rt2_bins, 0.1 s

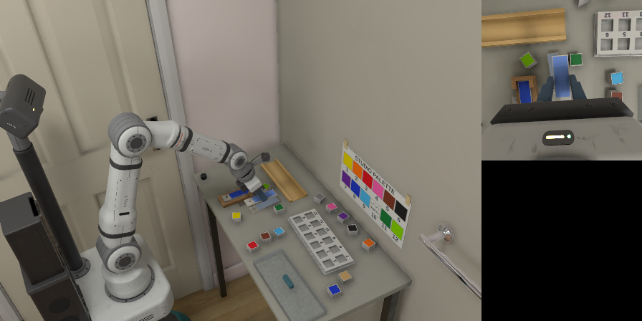R 574 0 875, 40 -4 -92, -8 -100 1, 32. Base. Camera -29 -1069 2022, 35 70 -63, 87 -50 -7

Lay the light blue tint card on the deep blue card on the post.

0 124 145 128 128 128 128 182 128 128 128
